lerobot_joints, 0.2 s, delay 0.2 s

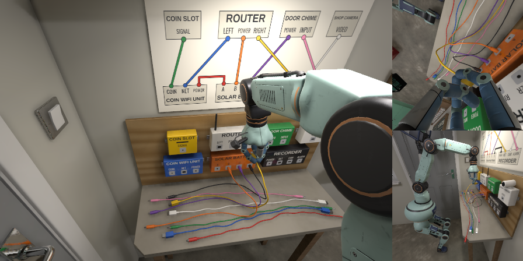R joints 3 15 82 -9 75 4, 484 -66 1003, -7 -17 -98, 99 -8 -6, 11, tips 0 27 100, 6 0 143, -6 0 143. Torso joints 159. Base. Head -8 34. Camera 68 199 1428, 82 -11 -56, -13 -99 0
{"j1.pos": 2.9, "j2.pos": 15.3, "j3.pos": 81.9, "j4.pos": -9.4, "j5.pos": 75.3, "j6.pos": 4.4, "grip.pos": 7, "thumb_x.pos": 0.0, "thumb_y.pos": 27.3, "thumb_z.pos": 100.1, "index_x.pos": 6.5, "index_y.pos": 0.3, "index_z.pos": 143.5, "middle_x.pos": -6.1, "middle_y.pos": 0.4, "middle_z.pos": 143.4, "t1.pos": 159.4, "forward.pos": 0.0, "left.pos": 0.0, "turn_left.pos": 0.0, "pan.pos": -7.5, "tilt.pos": 34.1}

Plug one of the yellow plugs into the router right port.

{"j1.pos": 1.1, "j2.pos": 21.5, "j3.pos": 71.3, "j4.pos": -10.7, "j5.pos": 80.2, "j6.pos": 2.7, "grip.pos": 13, "thumb_x.pos": 0.0, "thumb_y.pos": 27.3, "thumb_z.pos": 100.1, "index_x.pos": -12.5, "index_y.pos": -0.9, "index_z.pos": 131.8, "middle_x.pos": 12.7, "middle_y.pos": -0.9, "middle_z.pos": 131.8, "t1.pos": 159.4, "forward.pos": 0.3, "left.pos": 0.0, "turn_left.pos": 0.0, "pan.pos": -7.5, "tilt.pos": 34.2}
